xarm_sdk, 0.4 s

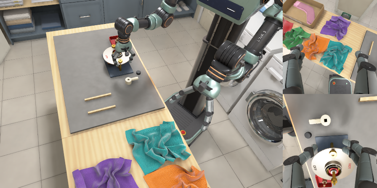R 450 -287 130, 0 0 -100, 92 -40 0, 63, tips 0 -40 146, 12 39 146, -12 40 147. L 603 239 349, 58 0 -82, 0 -100 0, 126, tips 0 75 145, 12 -74 147, -12 -74 147. Base. Camera 1025 380 933, -47 -41 -78, -72 69 7
right.set_servo_cartesian([450.0, -287.0, 129.6, 179.7, 0.2, 66.2])
right.set_gripper_position(423)
right.move_thumb(0.0, -40.3, 145.6)
right.move_index(11.5, 39.5, 146.3)
right.move_middle(-11.5, 39.6, 146.7)
left.set_servo_cartesian([603.1, 239.2, 348.8, -179.9, -35.4, 0.0])
left.set_gripper_position(850)
left.move_thumb(0.0, 75.1, 145.4)
left.move_index(11.5, -74.1, 146.5)
left.move_middle(-11.5, -74.1, 146.5)
base.move(0.0, 0.0, 0.0)

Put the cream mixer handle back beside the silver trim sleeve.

right.set_servo_cartesian([458.0, -250.8, 101.0, 179.9, 0.1, 111.2])
right.set_gripper_position(424)
right.move_index(11.5, 39.7, 146.3)
right.move_middle(-11.5, 39.5, 147.1)
left.set_servo_cartesian([602.9, 239.1, 348.9, -179.8, -35.4, -0.1])
